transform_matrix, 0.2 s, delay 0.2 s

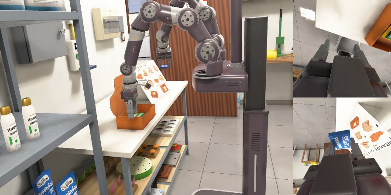R 389 -319 1067, 13 -48 -87, 96 27 -1, 48. L 419 241 925, 0 0 -100, 15 -99 0, 73. Base. Camera -61 1385 1339, 32 -91 -27, -95 -31 -9
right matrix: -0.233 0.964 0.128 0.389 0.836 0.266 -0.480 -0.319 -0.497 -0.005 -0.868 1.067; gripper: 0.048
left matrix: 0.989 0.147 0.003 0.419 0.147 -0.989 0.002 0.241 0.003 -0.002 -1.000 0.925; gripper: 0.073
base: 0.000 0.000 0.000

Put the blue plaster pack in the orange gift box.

right matrix: -0.233 0.964 0.128 0.391 0.835 0.266 -0.482 -0.320 -0.498 -0.005 -0.867 1.066; gripper: 0.038
left matrix: 0.989 0.147 0.003 0.421 0.147 -0.989 0.002 0.240 0.003 -0.001 -1.000 0.925
base: -0.009 0.012 -0.041
